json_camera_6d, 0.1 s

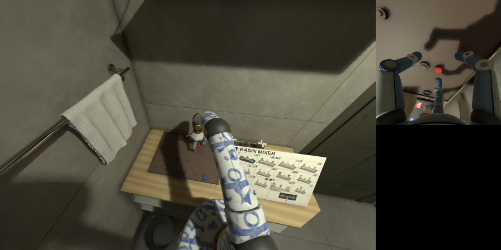R 63 145 971, -1 71 70, 32 -66 68, 75, tips 0 -45 147, 39 23 147, -40 23 147. Base. Camera 833, 0 -71 -71
{"arm": {"position": [0.063, 0.145, 0.971], "rotation": [-0.949, -0.225, 0.222, 0.315, -0.662, 0.680], "gripper": 0.075, "thumb": [0.000, -0.045, 0.147], "index": [0.039, 0.023, 0.147], "middle": [-0.040, 0.023, 0.147]}, "base": [0.000, 0.000, 0.000]}

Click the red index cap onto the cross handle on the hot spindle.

{"arm": {"position": [0.064, 0.155, 0.981], "rotation": [-0.949, -0.225, 0.221, 0.315, -0.663, 0.679], "gripper": 0.076, "thumb": [0.000, -0.045, 0.147], "index": [0.039, 0.023, 0.147], "middle": [-0.039, 0.023, 0.147]}, "base": [0.000, 0.000, 0.000]}
